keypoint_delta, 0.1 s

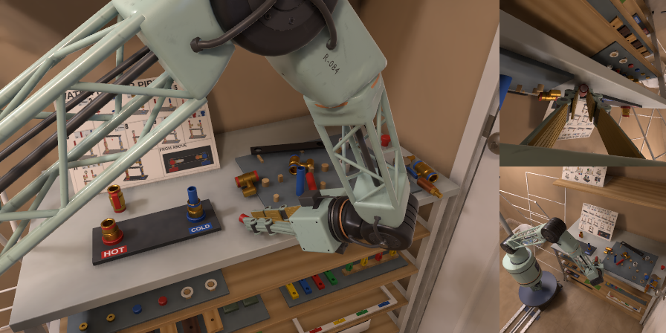R -9 594 658, -69 47 55, -62 -1 -78, 20. Base. Camera 623, -2 55 83, 100 4 0

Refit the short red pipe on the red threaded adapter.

R499491499488500485513500516 B500500500
